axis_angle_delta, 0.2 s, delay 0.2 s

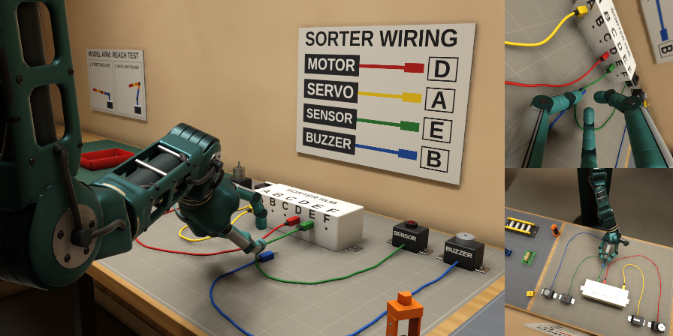R 519 8 56, 72 -32 -62, -6 -92 40, 23, tips 0 -21 152, 16 9 152, -18 10 152. Camera -194 -341 368, 87 43 -24, 44 -90 0

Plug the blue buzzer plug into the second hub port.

position: -1.7 0.8 -1.2; rotation: 0.59 -0.72 -0.36 0.6; gripper: 2.4; thumb: 0.0 0.0 0.0; index: 0.1 0.1 0.1; middle: 0.0 0.0 0.0
